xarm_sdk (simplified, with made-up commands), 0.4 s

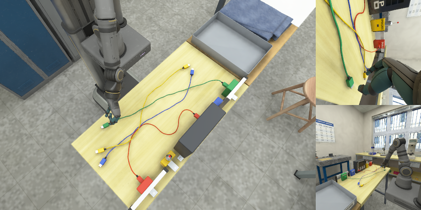R 359 -286 885, -17 -62 -77, 96 -27 0, 19, tips 13 17 105, 13 62 105, 5 36 62. Base. Camera 681 -330 1695, -24 29 -93, 73 68 2
arm.set_servo_cartesian([359.3, -285.6, 884.7, 179.6, 40.0, 74.2])
arm.set_gripper_position(203)
arm.move_thumb(12.8, 17.1, 104.7)
arm.move_index(13.2, 61.7, 105.5)
arm.move_middle(5.4, 36.3, 62.1)
base.move(0.0, 0.0, 0.0)

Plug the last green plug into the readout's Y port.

arm.set_servo_cartesian([351.5, -305.2, 843.8, 180.2, 40.0, 74.1])
arm.set_gripper_position(209)
arm.move_thumb(12.7, 17.2, 104.8)
arm.move_index(13.2, 61.8, 105.5)
arm.move_middle(5.4, 36.4, 61.9)
base.move(0.1, -0.1, 0.0)
